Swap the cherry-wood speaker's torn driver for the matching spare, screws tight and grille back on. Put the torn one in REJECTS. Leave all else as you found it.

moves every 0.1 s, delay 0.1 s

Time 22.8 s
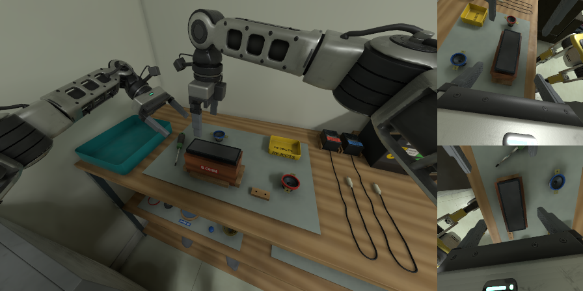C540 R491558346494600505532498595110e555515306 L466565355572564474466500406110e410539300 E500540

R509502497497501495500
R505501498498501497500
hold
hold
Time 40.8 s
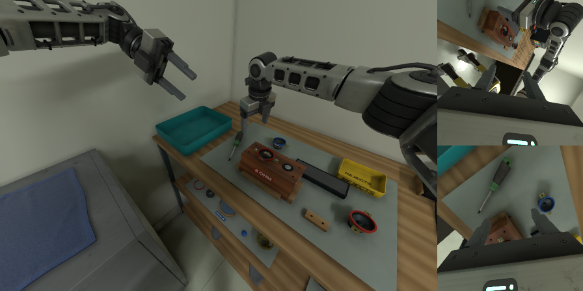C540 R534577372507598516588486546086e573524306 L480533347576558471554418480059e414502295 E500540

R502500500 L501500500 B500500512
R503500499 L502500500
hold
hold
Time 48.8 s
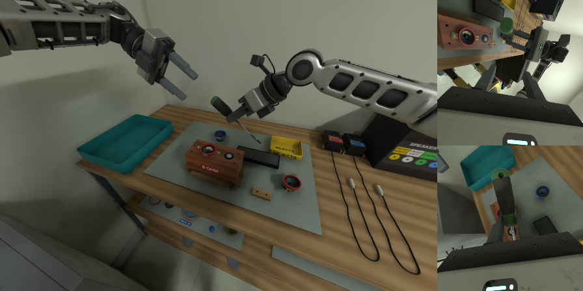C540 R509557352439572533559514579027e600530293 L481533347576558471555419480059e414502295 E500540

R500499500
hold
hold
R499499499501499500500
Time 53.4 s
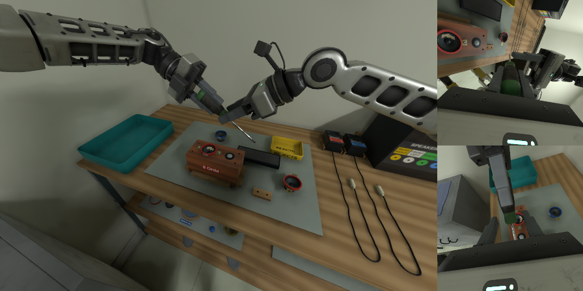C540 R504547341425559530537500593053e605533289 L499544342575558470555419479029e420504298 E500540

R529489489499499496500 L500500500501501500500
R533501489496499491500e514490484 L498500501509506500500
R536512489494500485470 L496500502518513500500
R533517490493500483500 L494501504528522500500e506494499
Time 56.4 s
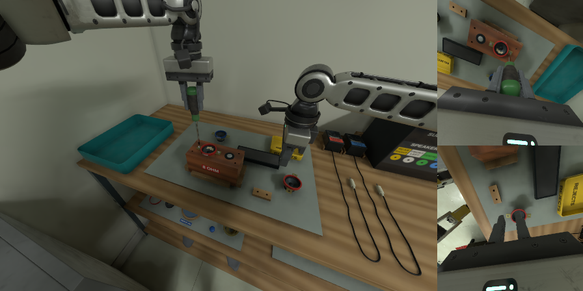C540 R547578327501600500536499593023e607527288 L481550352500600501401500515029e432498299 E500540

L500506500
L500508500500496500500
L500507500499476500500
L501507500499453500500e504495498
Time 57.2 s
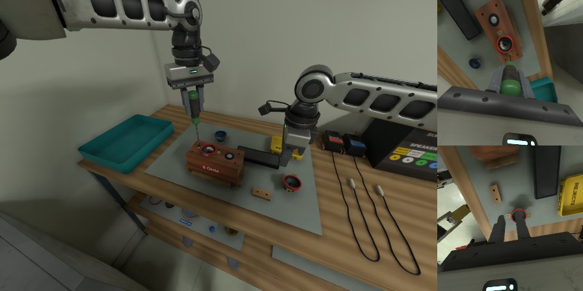C540 R547578328501600501536499593023e607528288 L481552352500600501420501440029e433495298 E500540

L500507501499440500500e507494498
L500506501498440500500e508495498
L500506501498440500500e505499500
L500506500499440500500e502501501
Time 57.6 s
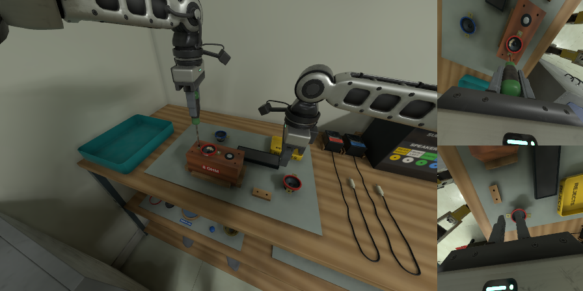C540 R547578328501600501536499593023e607528288 L482552352500600500496500400029e436492297 E500540

L500506500499440500500e500503502
L500506500498440500500e501503502
L500506500498440500500e501502502
L500506500498440500500e500503502
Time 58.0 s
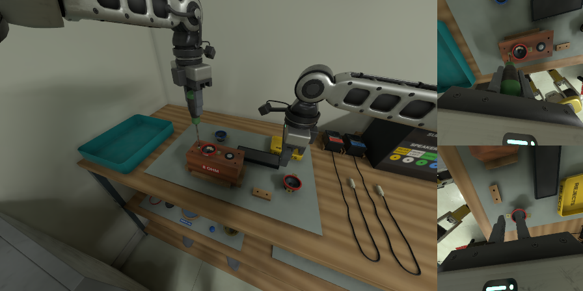C540 R547578327501600500536499593023e607528288 L482552353500600501568500426029e437492297 E500540

L500506500498440500500e500503501
L500506500498440499500e499503501
L500506499498440499500e499501500
L500506499499440499500e498502501
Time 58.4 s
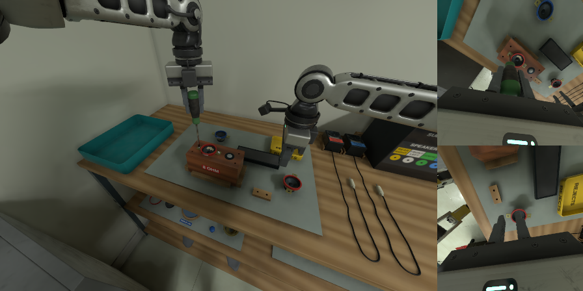C540 R547578327501600500536499593023e607528288 L481552353500600500598500518029e437492297 E500540

L500506499499440499500e498502501
L500506499498440499500e498503502
L500506499498440499500e498502502
L500506499499440499500e498501501
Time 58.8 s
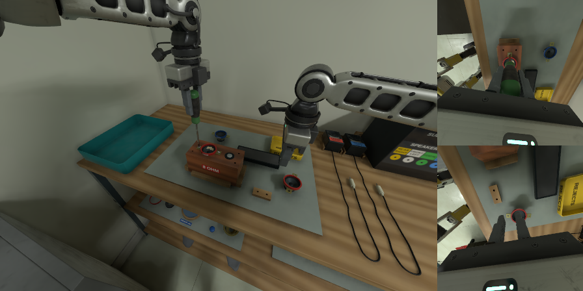C540 R547578328501600501536499593023e607527288 L481552353500600501548499588029e436492296 E500540

L500506499499440499500
L500506500499445499500
R500500501 L501506500499465499500
hold
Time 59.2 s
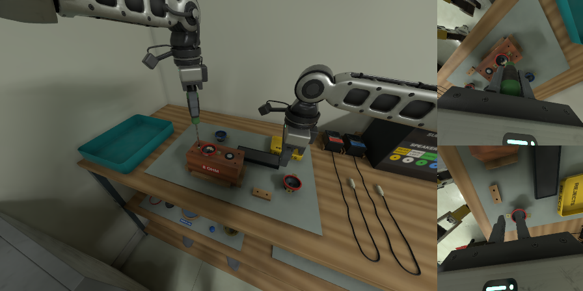C540 R547578328501600501536499593023e607528288 L481552353500600501473499596029e437490295 E500540

hold
hold
L501500500500501500500
L501496500500506500500
L501495500500526500500
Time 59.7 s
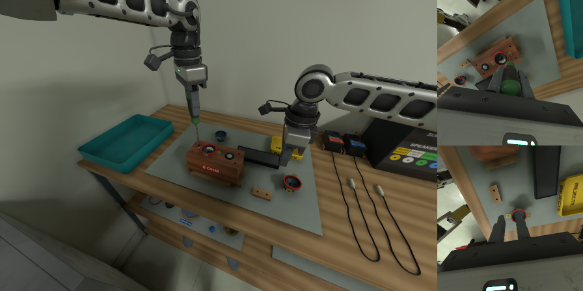C540 R547578328501600501536499593023e607528288 L481552352500600501454499589029e437490295 E500540

L501497501500545500500
L500500501500555500500
L500500501500558500500
L500499500500559500500
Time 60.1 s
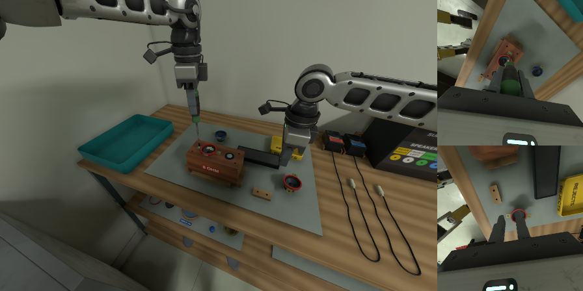C540 R547578327501600500536499593023e607527288 L481551352501600500511500599029e435493296 E500540

L501500500500560500500
L501501500500560500500
L501500500501560500500e499506504
L501499500501560500500
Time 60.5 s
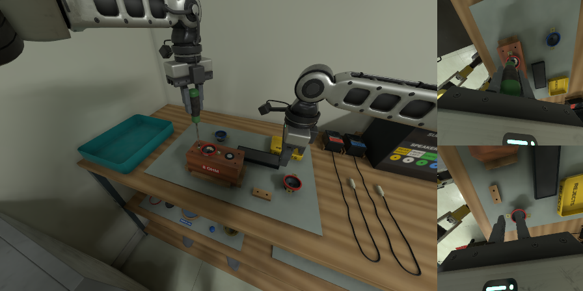C540 R547578327501600500536499593023e607528288 L481551353500600499584500554029e433497299 E500540

L501500499500559500500
L501501499500559500500
L501500499500560500500
L500500499500560500500
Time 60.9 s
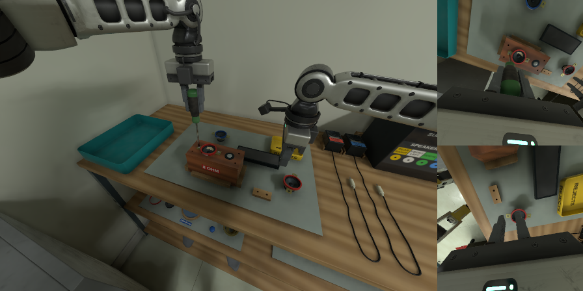C540 R547578327501600500536499593023e607527288 L482550352500600499595500468029e432500300 E500540

L500500499500560500500e498504501
L500500499500560500500
L500499499501559500500
L499500499500559500500
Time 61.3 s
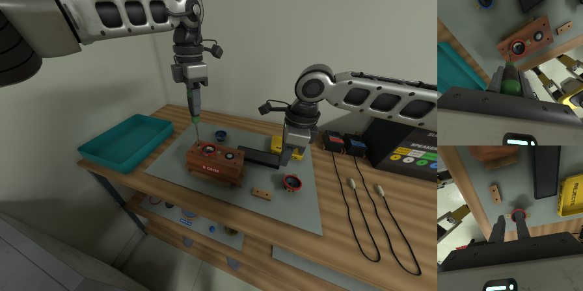C540 R547578327501600500536499593023e607527288 L482550352499600499534500406029e432503301 E500540

L499500499500560500500
L499500500500560500500
L499500500500560500500e498503501
L499500500500560500500
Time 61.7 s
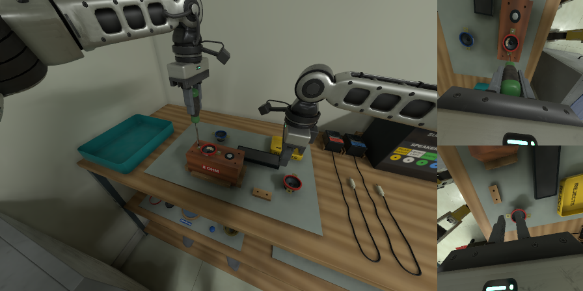C540 R547578327501600500536499593023e607527288 L481550352499600500448500415029e430506302 E500540

L499501500500556500500
L500505500500535500500
L500509500500508500500
L500507499500477500500
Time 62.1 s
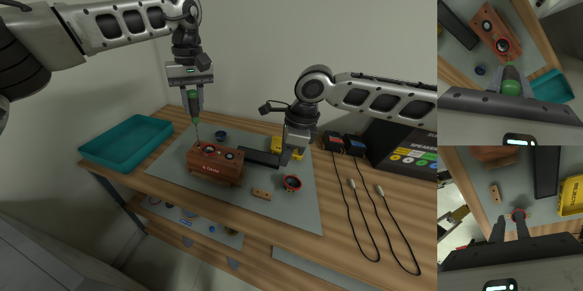C540 R547578327501600500536499593023e607528288 L481551352500600501404500473029e429508303 E500540

L500506500499452500500
L501506500498442500500
L501506500498440501500e505494498
L501506500499439501500
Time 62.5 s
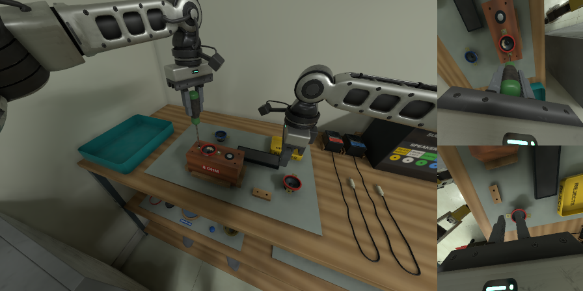C540 R547578328501600501536499593023e607528288 L481552352500600501433501426029e429507303 E500540

L500506500499439500500
L500506500498439500500
L500506500498439500500
L500506500498439500500
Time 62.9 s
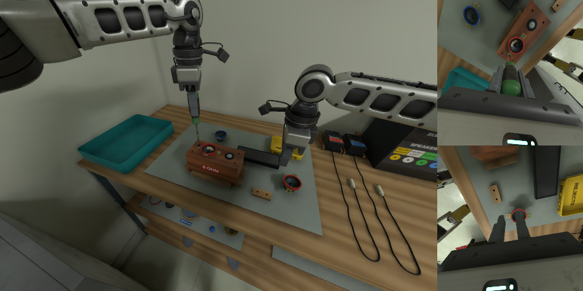C540 R547578328501600500536499593023e607528288 L482552352500600501516501401029e431504302 E500540

L500506500498439500500e503494498
L500506500498439500500e504493498
L500506500498439500500e504494498
L500506500498439500500
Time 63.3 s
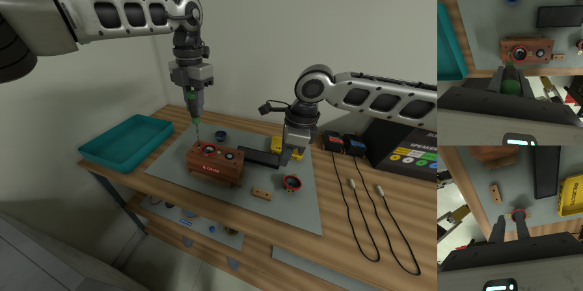C540 R547578328501600501536499593023e607528288 L482552353500600501581500441029e432501301 E500540

L500506500498439499500
L500506499498439499500
L500506499498439499500
L500506499498439499500
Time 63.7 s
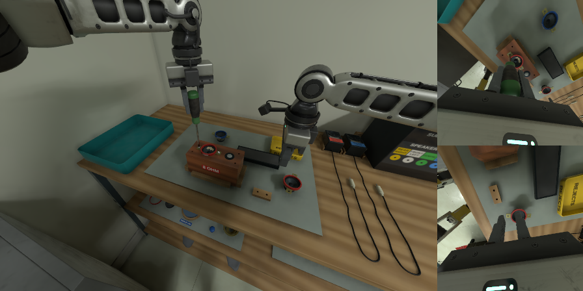C540 R547578328501600500536499593023e607528288 L481552353500600501596499527029e433498299 E500540

L500506499498439499500e505491496
L501506499499439499500
L501506499499439500500
L501506499499440499500
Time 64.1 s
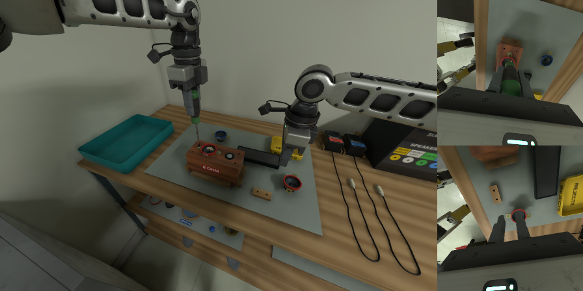C540 R547578328501600501536499593023e607528288 L481552353501600501538499592029e434494297 E500540

L500506500499444499500
L500506500499464499500
L501506500499486500500
hold
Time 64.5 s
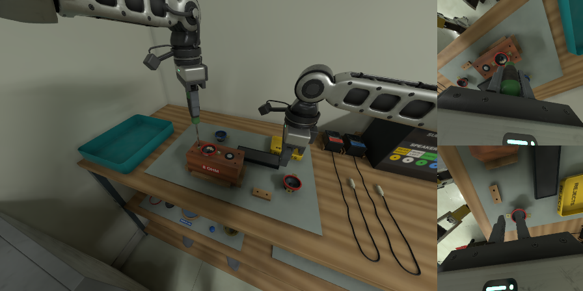C540 R547578328501600501536499593023e607528288 L481552353500600501456499590029e436491296 E500540

hold
L500500500500501499500
L500496500500506499500
L501495501500525500500
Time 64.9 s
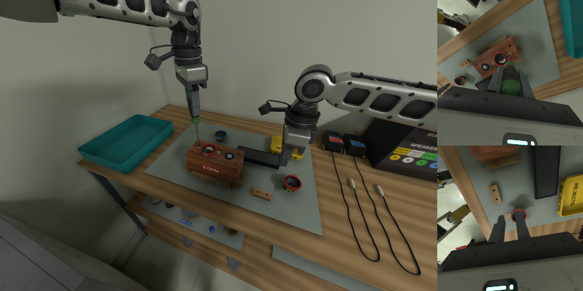C540 R547578328501600501536499593023e607528288 L481552352500600501454499589029e436491295 E500540

L501497501500545500500
L500500501500555500500
L500500501500558500500
L501499500500559500500
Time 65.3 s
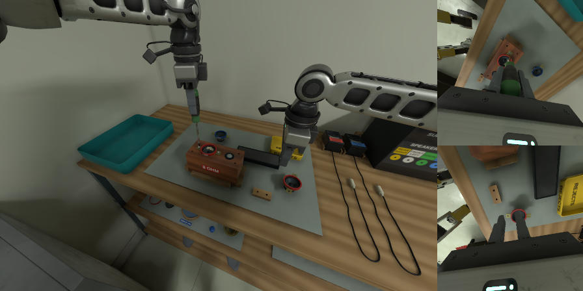C540 R547578327501600500536499593023e607527288 L481550353501600500510500599029e435493297 E500540

L501499500501560500500e498506503
L501500500501560500500
L501500499500560500500
L500500500500560500500
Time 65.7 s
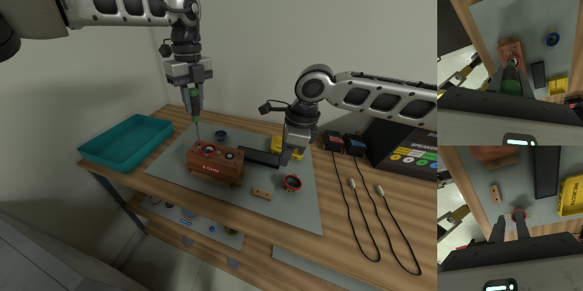C540 R547578327501600500536499593023e607527288 L481550353501600500584499554029e433497298 E500540

L500500500501559500500
L501500499501559500500
L501500499500560500500
L500501499500560500500e499504502
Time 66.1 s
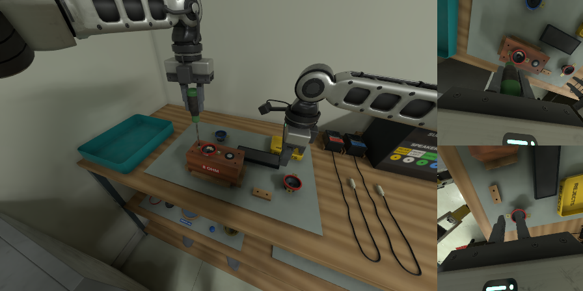C540 R547578328501600500536499593023e607527288 L482550352500600499595500468029e432500300 E500540

L500500499501560500500
L500499499501560500500
L500500499500559500500
L499500499500559500500
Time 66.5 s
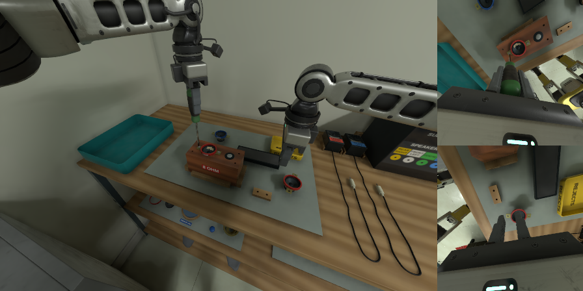C540 R547578328501600500536499593023e607527288 L482550352500600500534500406029e431503301 E500540

L499500499500560500500
L499500500500560500500
L499500500500560501500e499504501
L499500500501560500500
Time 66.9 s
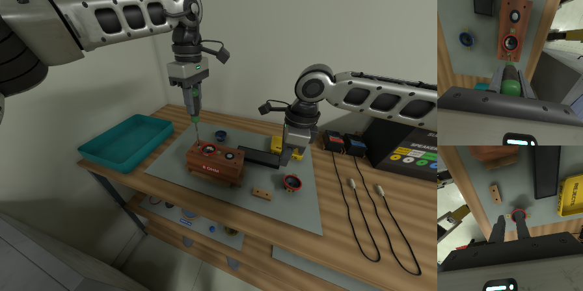C540 R547578327501600500536499593023e607527288 L481550352500600500448500415029e430506302 E500540

L500501500501556500500
L500505500500535500500
L500509500500508500500
L500507500499477500500
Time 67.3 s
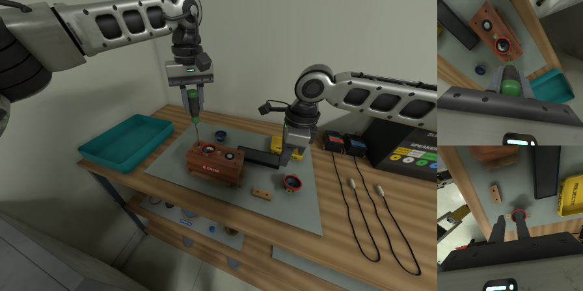C540 R547578327501600500536499593023e607528288 L481551352500600501404500473029e429508303 E500540

L500507500499453500500e502496499
L501507500499442500500
L501506500499439501500
L501506500498439500500
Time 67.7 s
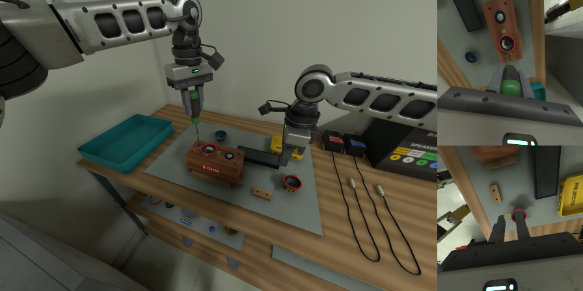C540 R547578328501600500536499593023e607528288 L481551352500600501433501426029e429506303 E500540

L500506500498439500500
L500506500498439500500
L500506500498439500500e503494498
L500506500498439500500
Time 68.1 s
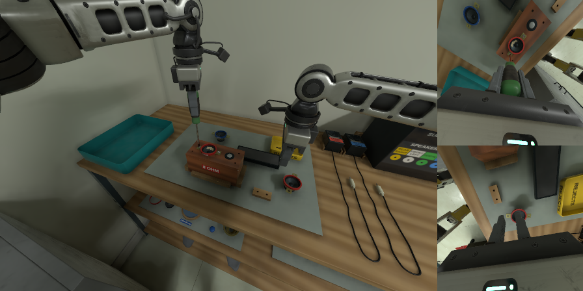C540 R547578328501600501536499593023e607527288 L482551352500600501516501401029e431505302 E500540

L500506500498439500500
L500506500498439500500
L500506500498439500500
L500506500498439500500
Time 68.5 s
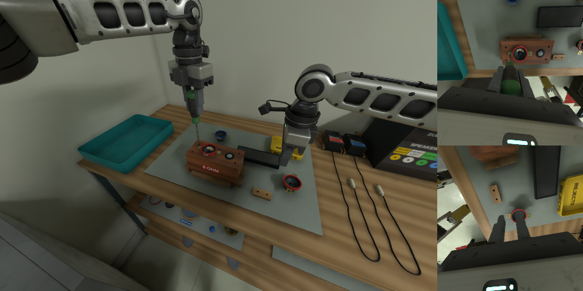C540 R547578328501600501536499593023e607528288 L482551353500600501587500451029e432502301 E500540

L500506499498439500500e503493497
L500506499498439499500e503491496
L500506499498440499500
L500506499498440499500
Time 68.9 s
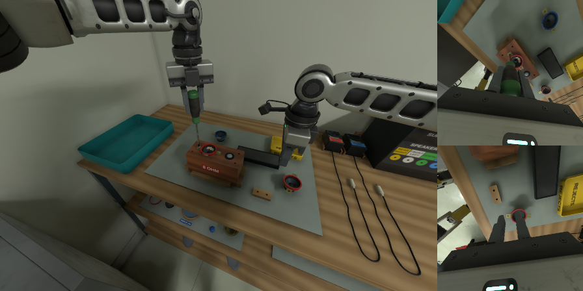C540 R547578328501600501536499593023e607528288 L481551353500600501596500528029e433498299 E500540

L500506499498439499500
L500506499499439499500
L501506499499439499500
L501506500499439499500
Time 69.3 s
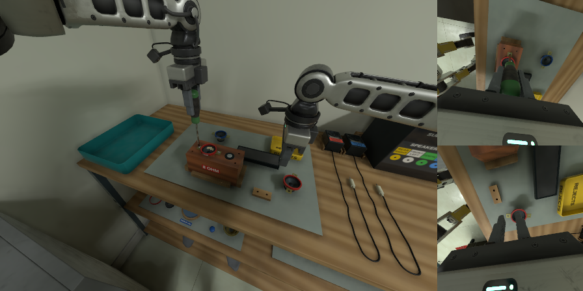C540 R547578328501600501536499593023e607528288 L481551353500600501528499596029e434494297 E500540

L501506500499443499500
L501506500499464499500
hold
hold
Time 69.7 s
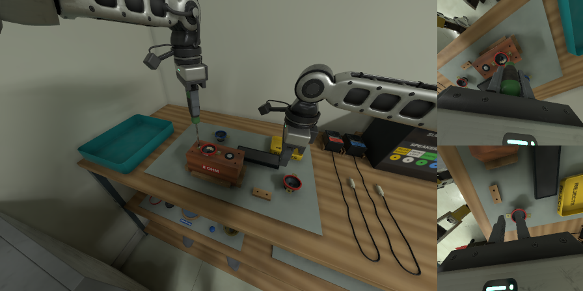C540 R547578328501600501536499593023e607528288 L481551353500600501458499591029e436491296 E500540

hold
L500500500500501500500
L500496500500506500500
L500495501500525499500
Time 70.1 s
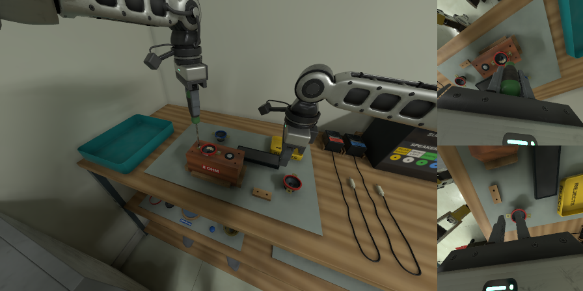C540 R547578328501600500536499593023e607528288 L481551352500600501455499589029e436491296 E500540

L501497501500545500500e497505503
L501499501500555500500
L501500500500558500500
L500500500500559500500
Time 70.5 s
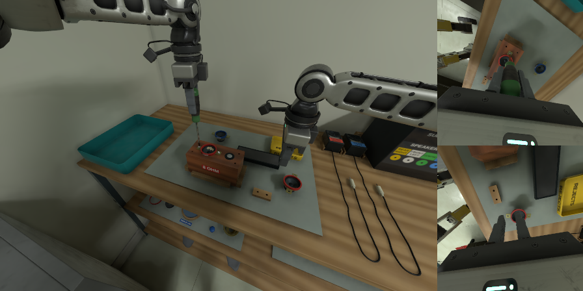C540 R547578328501600501536499593023e607527288 L481550352501600500511500599029e435494297 E500540

L501500500501560500500
L501500500501560500500
L501500500500560500500e500506503
L501500500500559500500
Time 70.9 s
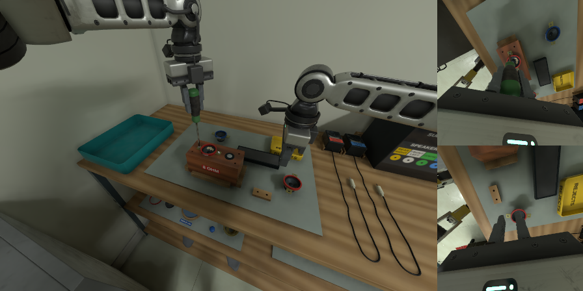C540 R547578327501600500536499593023e607528288 L481550353501600500590500544029e433498299 E500540

L501500499501559500500
L500500499501560500500
L500500499500560500500
L500500499500560500500
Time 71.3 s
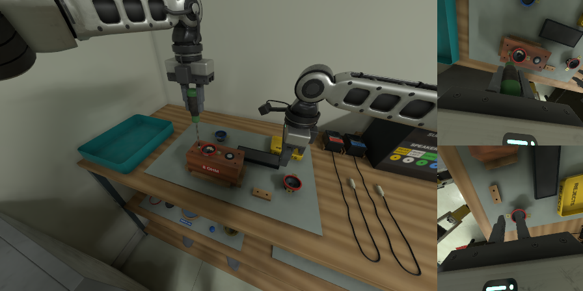C540 R547578327501600500536499593023e607528288 L482550352500600499595500468029e432501300 E500540

L500500499500560500500
L500500499501560500500
L500500499501559500500e498503501
L500500499500559500500
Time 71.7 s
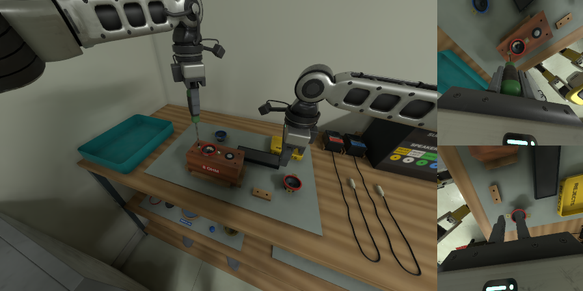C540 R547578327501600500536499593023e607527288 L482550352500600500523500403029e431504302 E500540

L499500500500560500500
L499500500500560500500
L499500500500560500500
L499500500500560500500
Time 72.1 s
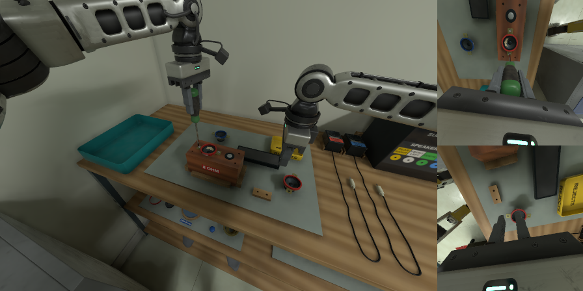C540 R547578327501600500536499593023e607527288 L481550352500600500438500421029e430506302 E500540

L499500500501555500500e497502500
L499505500501535500500
L500509500500509500500
L501508500499477500500
